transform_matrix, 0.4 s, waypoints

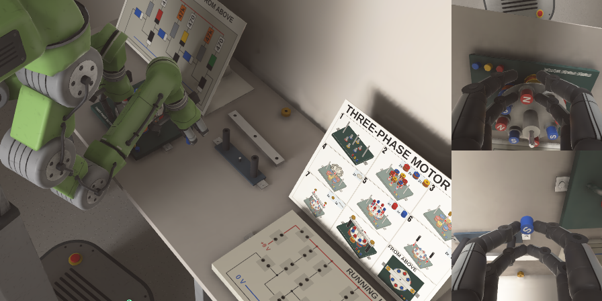R 424 -192 860, 28 -8 -96, 27 96 0, 14, tips 18 -14 146, 18 16 146, -18 6 142, -18 -6 143. L 354 14 849, -2 1 -100, 13 99 0, 24, tips 18 20 147, 18 -20 147, -18 -20 147, -18 20 146. Base. Camera -352 -910 2005, 52 41 -75, 62 -78 0
right matrix: -0.920 0.268 0.285 0.424 0.256 0.963 -0.078 -0.192 -0.295 0.001 -0.955 0.860; gripper: 0.014; thumb: 0.018 -0.014 0.146; index: 0.018 0.016 0.146; middle: -0.018 0.006 0.142; ring: -0.018 -0.006 0.143
left matrix: -0.991 0.134 -0.023 0.354 0.134 0.991 0.007 0.014 0.024 0.004 -1.000 0.849; gripper: 0.024; thumb: 0.018 0.020 0.147; index: 0.018 -0.020 0.147; middle: -0.018 -0.020 0.147; ring: -0.018 0.020 0.146
base: 0.000 0.000 0.000

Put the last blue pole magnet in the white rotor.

right matrix: -0.894 -0.354 0.276 0.412 -0.339 0.935 0.102 -0.100 -0.294 -0.003 -0.956 0.937; gripper: 0.001; thumb: 0.018 0.000 0.140; index: 0.018 -0.003 0.138; middle: -0.018 -0.003 0.138; ring: -0.018 0.002 0.139
left matrix: -0.991 0.132 -0.016 0.358 0.132 0.991 0.001 0.041 0.016 -0.001 -1.000 0.886
base: 0.000 0.001 0.000
